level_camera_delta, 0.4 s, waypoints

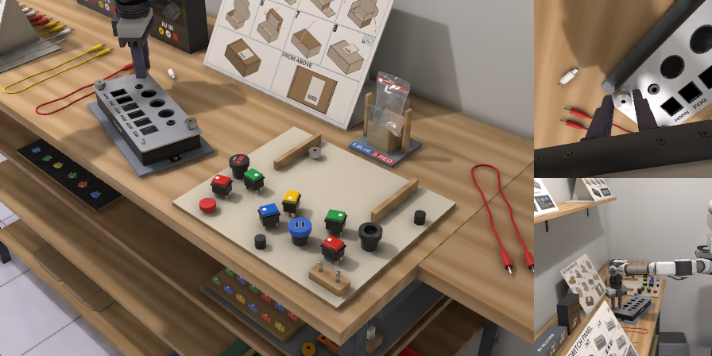R -284 668 1287, -1 100 0, -8 0 -100, 29. Base. Camera 736, -2 60 80, 100 4 0

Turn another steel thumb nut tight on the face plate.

R500500500500500500471 B500500500
